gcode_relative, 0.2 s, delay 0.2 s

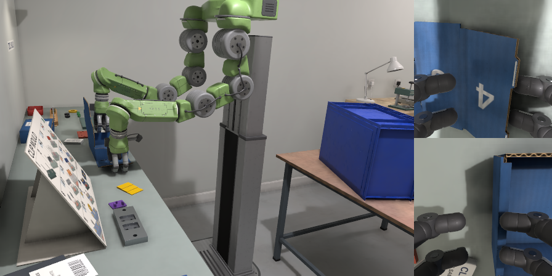R 525 -189 58, 5 1 -100, -6 100 1, 29, tips 19 -22 130, 18 23 130, -18 23 130, -18 -22 130. L 506 130 12, 2 -34 -94, -5 94 -34, 48, tips 18 32 131, 18 -32 131, -18 -32 131, -18 32 131. Base. Camera 683 1350 505, -40 -87 -29, -92 40 5

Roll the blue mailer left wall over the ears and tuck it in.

T1 G91 G1 X0.0 Y0.0 Z0.0 A0.0 B0.0 C0.0 S47.5
T2 G91 G1 X1.1 Y-16.3 Z21.3 A-5.2 B-0.4 C0.0 S47.6
